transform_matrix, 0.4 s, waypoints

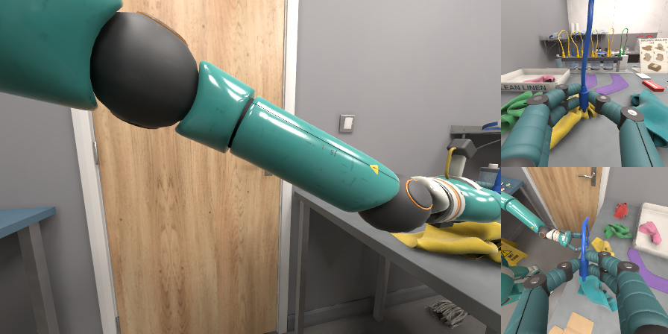R 434 -427 432, 45 54 -71, 77 -64 0, 6, tips 0 -14 144, 12 9 146, -12 11 146. L 551 -296 158, 50 -86 -6, -87 -50 -8, 7, tips 0 12 144, 12 -12 146, -12 -13 146. Base. Camera 198 23 244, 96 24 -14, 24 -97 0
right matrix: 0.458 0.768 0.447 0.434 0.548 -0.640 0.538 -0.427 0.700 -0.002 -0.714 0.432; gripper: 0.006; thumb: 0.000 -0.014 0.144; index: 0.012 0.009 0.146; middle: -0.012 0.011 0.146
left matrix: -0.037 -0.865 0.500 0.551 -0.091 -0.496 -0.864 -0.296 0.995 -0.078 -0.061 0.158; gripper: 0.007; thumb: 0.000 0.012 0.144; index: 0.012 -0.012 0.146; middle: -0.012 -0.013 0.146
base: 0.000 0.000 0.000

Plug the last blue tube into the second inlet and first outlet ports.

right matrix: 0.457 0.768 0.449 0.434 0.547 -0.641 0.539 -0.428 0.701 -0.001 -0.713 0.432; gripper: 0.000; thumb: 0.000 0.012 0.130; index: 0.012 -0.011 0.136; middle: -0.012 -0.010 0.136
left matrix: -0.037 -0.865 0.501 0.551 -0.092 -0.496 -0.863 -0.297 0.995 -0.078 -0.061 0.158; gripper: 0.000; thumb: 0.000 -0.014 0.129; index: 0.012 0.007 0.136; middle: -0.012 0.009 0.136
base: -0.124 -0.009 0.112
